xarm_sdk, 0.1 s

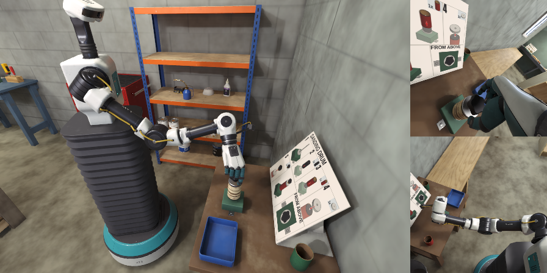R 564 -449 168, 1 1 -100, 7 -100 -1, 36, tips 15 12 124, 15 81 125, 6 44 74, -10 40 66, -21 39 59. Base. Camera 355 -982 717, 13 83 -54, 99 -16 -1
arm.set_servo_cartesian([564.5, -449.1, 167.9, -179.6, -0.4, 3.9])
arm.set_gripper_position(319)
arm.move_thumb(15.0, 11.6, 124.2)
arm.move_index(15.3, 81.5, 125.3)
arm.move_middle(6.3, 43.7, 73.9)
arm.move_ring(-9.6, 40.1, 65.6)
arm.move_little(-21.2, 39.2, 59.2)
base.move(0.0, 0.0, 0.0)

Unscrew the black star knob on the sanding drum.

arm.set_servo_cartesian([564.5, -448.3, 168.7, -179.8, 0.4, -16.6])
arm.set_gripper_position(185)
arm.move_thumb(16.0, 23.6, 123.2)
arm.move_index(16.3, 69.5, 124.3)
arm.move_middle(6.3, 43.8, 73.5)
arm.move_ring(-9.7, 39.7, 65.5)
arm.move_little(-20.9, 39.3, 58.4)
